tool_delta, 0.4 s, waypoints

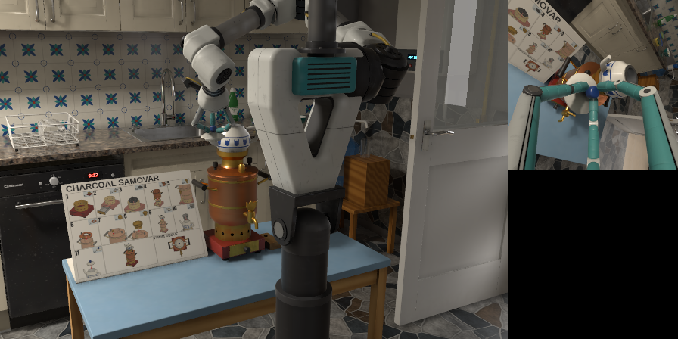R -118 246 1443, -8 63 77, 82 -39 41, 17, tips 0 -15 199, 12 7 199, -14 9 200. Base. Camera 698, 0 25 97, 100 -1 0

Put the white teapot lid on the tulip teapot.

R559580530506504494485t500507498i491495497m511493496 B500500500
